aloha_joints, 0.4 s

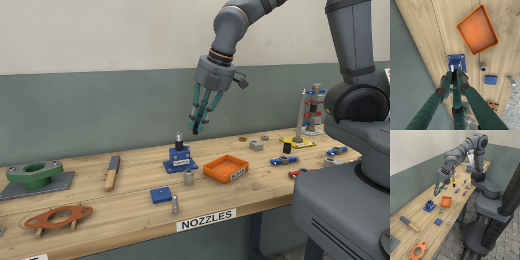R joints 15 -71 7 114 -25 46 -69, 462 259 148, 31 21 -93, -78 -50 -37, 16. Torso joints 654. Base. Camera -161 481 354, 90 -31 -32, -33 -94 -2
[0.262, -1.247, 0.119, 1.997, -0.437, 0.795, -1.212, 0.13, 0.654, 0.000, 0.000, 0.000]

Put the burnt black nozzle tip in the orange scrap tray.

[0.334, -1.359, 0.028, 2.281, -0.463, 0.666, -1.001, 0.06, 0.654, 0.000, 0.000, 0.000]
